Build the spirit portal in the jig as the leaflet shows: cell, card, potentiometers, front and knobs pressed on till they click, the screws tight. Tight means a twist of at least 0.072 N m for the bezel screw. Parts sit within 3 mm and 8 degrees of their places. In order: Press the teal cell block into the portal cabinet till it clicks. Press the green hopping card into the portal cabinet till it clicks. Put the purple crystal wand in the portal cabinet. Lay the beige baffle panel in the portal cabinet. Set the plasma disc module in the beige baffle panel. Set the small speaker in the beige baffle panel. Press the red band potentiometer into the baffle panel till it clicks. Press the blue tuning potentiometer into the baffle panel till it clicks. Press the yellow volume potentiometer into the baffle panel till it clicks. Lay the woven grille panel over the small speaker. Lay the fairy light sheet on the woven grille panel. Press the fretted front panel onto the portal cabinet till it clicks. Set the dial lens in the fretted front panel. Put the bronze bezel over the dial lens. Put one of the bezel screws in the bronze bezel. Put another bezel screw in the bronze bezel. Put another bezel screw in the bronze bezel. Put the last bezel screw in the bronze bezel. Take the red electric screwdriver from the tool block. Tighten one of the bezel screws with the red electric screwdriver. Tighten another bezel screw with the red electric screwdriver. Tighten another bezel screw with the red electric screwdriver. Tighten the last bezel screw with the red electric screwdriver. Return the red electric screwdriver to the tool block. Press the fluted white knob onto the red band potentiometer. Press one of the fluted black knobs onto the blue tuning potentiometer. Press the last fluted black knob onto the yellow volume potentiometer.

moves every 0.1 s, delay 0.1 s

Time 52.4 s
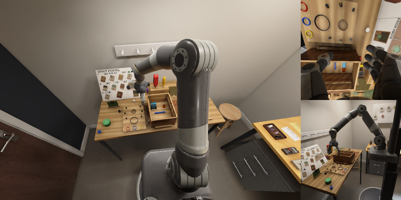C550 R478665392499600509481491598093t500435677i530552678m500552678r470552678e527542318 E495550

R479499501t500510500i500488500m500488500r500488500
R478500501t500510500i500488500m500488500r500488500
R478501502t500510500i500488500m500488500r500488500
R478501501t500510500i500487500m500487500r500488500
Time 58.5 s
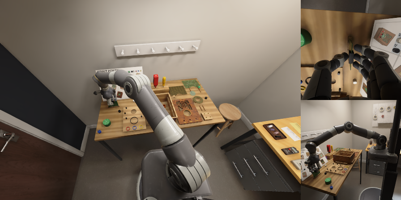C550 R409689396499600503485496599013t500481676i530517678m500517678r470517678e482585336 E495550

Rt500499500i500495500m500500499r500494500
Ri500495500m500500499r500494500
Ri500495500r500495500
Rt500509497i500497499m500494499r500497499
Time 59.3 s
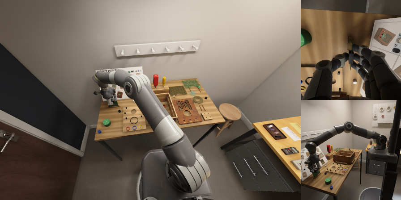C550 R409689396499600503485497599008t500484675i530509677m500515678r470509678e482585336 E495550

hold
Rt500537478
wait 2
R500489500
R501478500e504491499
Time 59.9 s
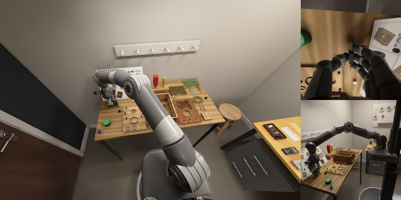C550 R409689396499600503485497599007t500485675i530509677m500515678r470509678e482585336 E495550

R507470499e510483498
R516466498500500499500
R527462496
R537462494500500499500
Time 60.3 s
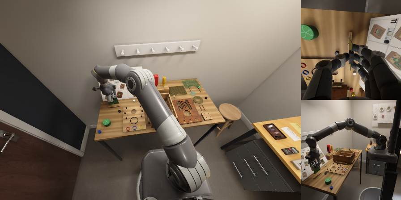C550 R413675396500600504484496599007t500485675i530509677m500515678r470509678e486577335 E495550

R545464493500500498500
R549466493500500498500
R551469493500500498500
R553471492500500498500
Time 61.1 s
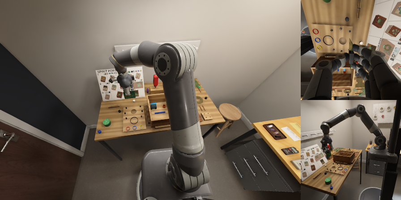C550 R457649390503600507484494599007t500485675i530509677m500515678r470509678e514544319 E495550

R558490491500500498500m500476489
R559495491500500498500
R559502491500500498500
R557509491
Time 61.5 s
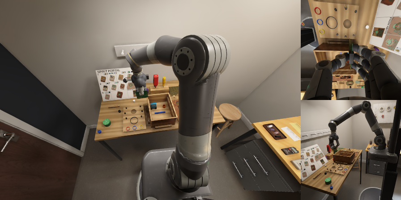C550 R483646387506600508484493598007t500485675i530509677m500515678r470509678e525535307 E495550

R553519490500500499500
R549529489
R541536489
R533540490501500500500
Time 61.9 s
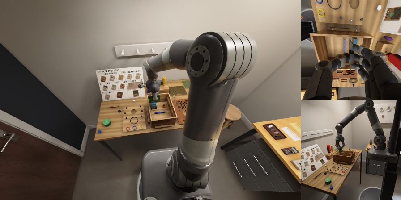C550 R505656382506599508484493598007t500485675i530509677m500515678r470509678e532532301 E495550

R524539492
R518535493
R512530495
R508525496
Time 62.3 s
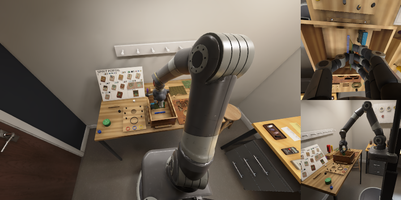C550 R516672379506599508484493598007t500485675i530509677m500515678r470509678e535534305 E495550

R504519497
R502513499e504505508
R501506500
hold
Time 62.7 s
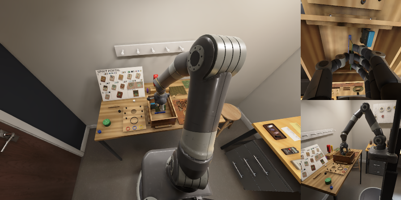C550 R517680378506599509484493598007t500485675i530509677m500515678r470509678e536537310 E495550

hold
hold
hold
R500500500500500501500
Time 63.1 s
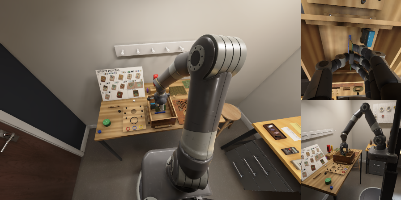C550 R517680378506599509484492598007t500485675i530509677m500515678r470509678e536537310 E495550

hold
hold
R500500499503500500500t500536479m500475488r500480489
R500500498505499501500
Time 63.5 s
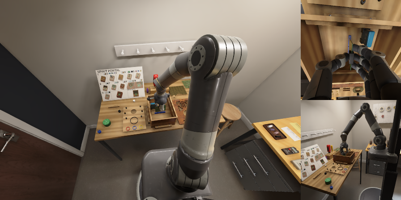C550 R517680378505599509484492598007t500485675i530509677m500515678r470509678e537537310 E495550

R500503498504499501500
R500507499
R500509500
R500508499
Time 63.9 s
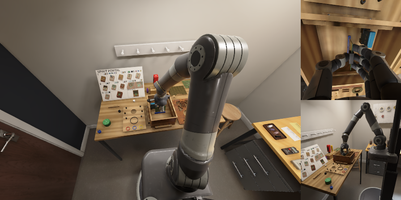C550 R517682377504599514483487598007t500484675i530509677m500515678r470508677e536536309 E495550

R500506499
R500505500
R500503502
R499502502
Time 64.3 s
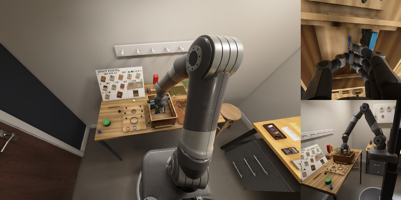C550 R517685377504599514483487598007t500484675i530509677m500515678r470509677e535537311 E495550

hold
R498501499
R498501499
hold
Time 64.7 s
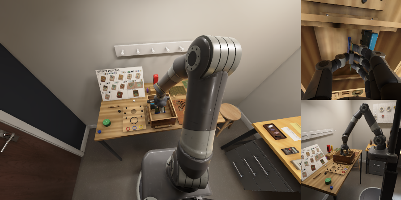C550 R516685377504599514483487598007t500484675i530509677m500515678r470508677e535538312 E495550

R500501500500500502500
R501503500499500504500
R503504500499500505500
R504504501500500505500
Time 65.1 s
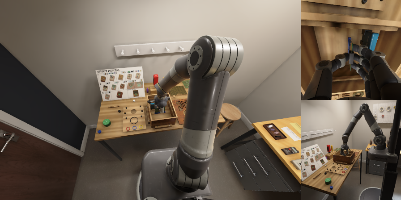C550 R517686377501599513483487598007t500484675i530509677m500515678r470508677e537538313 E495550

hold
hold
R500500500499500501500
hold
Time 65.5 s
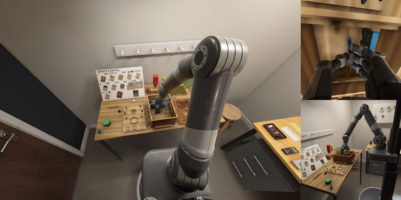C550 R518687378498599513484487598007t500484675i530509677m500515678r470508677e540539314 E495550

hold
R500501500
R500502500
R500504500
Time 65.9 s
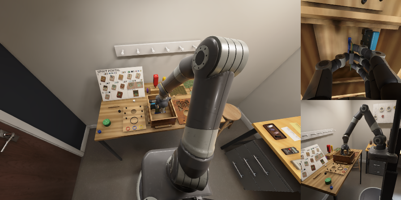C550 R518687378497599512484487598007t500484675i530509677m500515678r470508677e541539314 E495550

R500505500
R499507500
R499509500
R500511500500500500500t500537477m500478490r500480490
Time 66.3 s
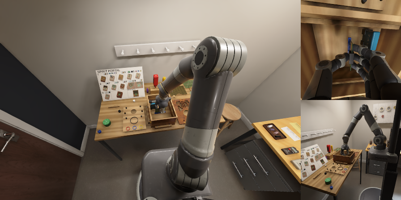C550 R518688378497599513484487598007t500485675i530509677m500515678r470508677e541540315 E495550

R500513500
R499513499
hold
hold
R499508500
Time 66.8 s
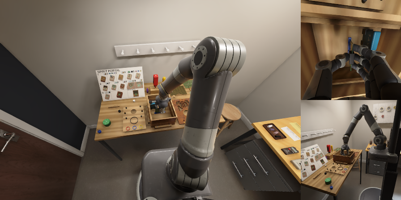C550 R518688378497599514484486598007t500485674i530510677m500515677r470509677e540540316 E495550

R499503500
R499500500
R499498500
R499497500
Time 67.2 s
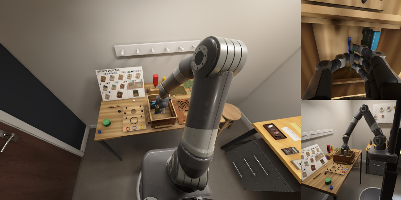C550 R518688378497599513484487598007t500485674i530510677m500515677r470509677e541539314 E495550

hold
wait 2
R501498500t500529484i500485493m500483493r500484493
Rt500510496i500495498m500494498r500495498
Rt500499500i500501500m500501500r500501500
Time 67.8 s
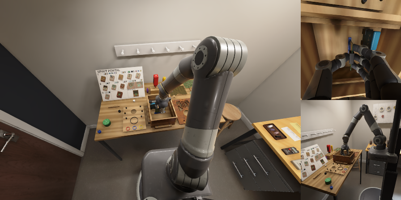C550 R518688378497599513484487598007t500485675i530510677m500515678r470509677e541540314 E495550

Rt500498500i500502500m500502500r500502500
Rt500497500i500503500m500503500r500503500
Rt500497500i500504500m500504500r500504500
Rt500494500i500508500m500505500r500509500
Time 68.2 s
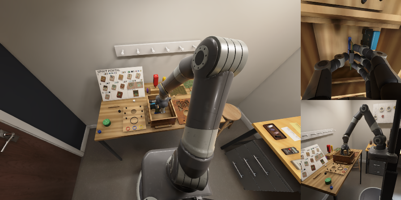C550 R518687378497599513484487598013t500481675i530513678m500518678r470512678e541539314 E495550

Rt500495500m500502500
R499500500t500497500i500506500
Rr500503500
hold
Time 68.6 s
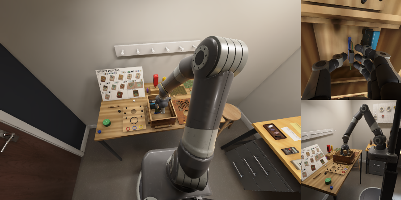C550 R518687378497599513484487598021t500477675i530520678m500521678r470520678e541539314 E495550

R500496500
R500490499
R500485499
R501482499
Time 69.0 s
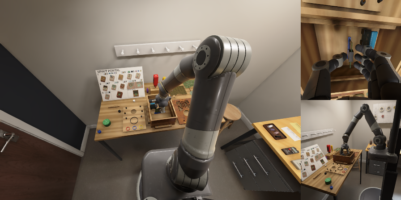C550 R518684378497599513484487598021t500477675i530521678m500521678r470521678e541538312 E495550

R500482501
R500486500
R500493500
R500498500
